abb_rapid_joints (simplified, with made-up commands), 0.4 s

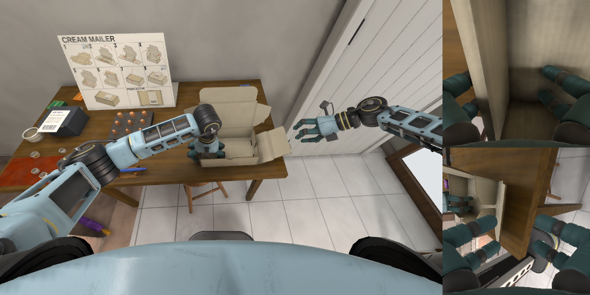R joints 81 71 -106 86 -39 55 -110, 486 -284 79, 13 70 -70, 21 -71 -68, 41, tips 19 -28 113, 19 29 113, -19 28 113, -19 -28 112. L joints 52 21 -72 93 -128 98 -22, 434 59 10, 2 9 -100, 5 -99 -9, 60, tips 18 38 120, 19 -38 120, -19 -38 120, -19 37 120. Torso joints 675. Base. Head 0 58. Camera 118 -1 581, 53 0 -85, 0 -100 0
T_ROB_R: MoveAbsJ [81.2,70.8,-105.8,85.7,-39.4,55.0,-110.5], v10, fine, tool0;
T_ROB_R: g_MoveTo 40.6;
T_ROB_R: Set_thumb [18.5,-28.1,112.7];
T_ROB_R: Set_index [18.6,28.6,112.8];
T_ROB_R: Set_middle [-18.6,28.3,112.5];
T_ROB_R: Set_ring [-18.6,-27.9,112.4];
T_ROB_L: MoveAbsJ [52.0,20.7,-72.4,93.1,-128.0,97.9,-21.9], v10, fine, tool0;
T_ROB_L: g_MoveTo 59.7;
T_ROB_L: Set_thumb [18.2,37.7,120.1];
T_ROB_L: Set_index [18.6,-38.2,120.1];
T_ROB_L: Set_middle [-18.6,-38.3,119.7];
T_ROB_L: Set_ring [-18.6,37.1,119.7];
Set_torso [674.8];
Set_base [0.0,0.0,0.0];
Set_head [0.0,58.0];

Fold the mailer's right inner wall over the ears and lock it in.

T_ROB_R: MoveAbsJ [78.8,68.9,-108.1,85.0,-36.3,49.1,-115.9], v30, fine, tool0;
T_ROB_R: g_MoveTo 40.5;
T_ROB_R: Set_thumb [18.6,-28.4,113.0];
T_ROB_R: Set_index [18.6,28.7,112.9];
T_ROB_R: Set_middle [-18.6,27.7,111.9];
T_ROB_R: Set_ring [-18.6,-28.0,112.3];
T_ROB_L: MoveAbsJ [51.9,19.6,-74.0,91.5,-129.8,97.8,-21.3], v20, fine, tool0;
T_ROB_L: g_MoveTo 58.8;
T_ROB_L: Set_thumb [17.9,37.5,120.1];
T_ROB_L: Set_index [18.6,-37.9,120.0];
T_ROB_L: Set_middle [-18.6,-38.6,119.7];
T_ROB_L: Set_ring [-18.6,52.2,124.7];
Set_head [-0.1,57.9];
